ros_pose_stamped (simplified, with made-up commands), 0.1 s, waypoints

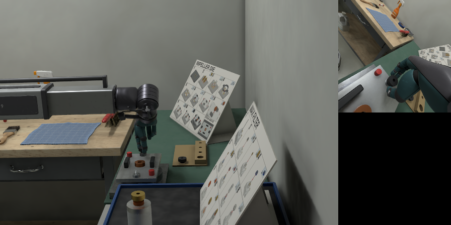R 624 -272 993, 2 -2 -100, 35 94 -1, 31, tips 15 24 122, 24 70 123, 6 71 123, -8 31 78, -18 32 70. Base. Camera -135 -1651 1573, 51 81 -28, 84 -54 -4
pose: {position: {x: 0.6235, y: -0.2721, z: 0.9930}, orientation: {x: 0.180, y: 0.984, z: -0.009, w: 0.009}}
gripper: {position: 0.0313}
thumb: {thumb_x: 0.0146, thumb_y: 0.0244, thumb_z: 0.1219}
index: {index_x: 0.0239, index_y: 0.0704, index_z: 0.1225}
middle: {middle_x: 0.0061, middle_y: 0.0710, middle_z: 0.1232}
ring: {ring_x: -0.0085, ring_y: 0.0313, ring_z: 0.0782}
little: {little_x: -0.0179, little_y: 0.0317, little_z: 0.0700}
base: {forward: 0.0000, left: 0.0000, turn_left: 0.000}

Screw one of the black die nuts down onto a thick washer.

pose: {position: {x: 0.6247, y: -0.2718, z: 0.9930}, orientation: {x: -0.068, y: 0.998, z: -0.005, w: 0.002}}
gripper: {position: 0.0304}
thumb: {thumb_x: 0.0147, thumb_y: 0.0242, thumb_z: 0.1219}
index: {index_x: 0.0239, index_y: 0.0695, index_z: 0.1225}
middle: {middle_x: 0.0062, middle_y: 0.0701, middle_z: 0.1234}
ring: {ring_x: -0.0085, ring_y: 0.0313, ring_z: 0.0769}
little: {little_x: -0.0179, little_y: 0.0327, little_z: 0.0710}
base: {forward: -0.0001, left: 0.0000, turn_left: 0.000}
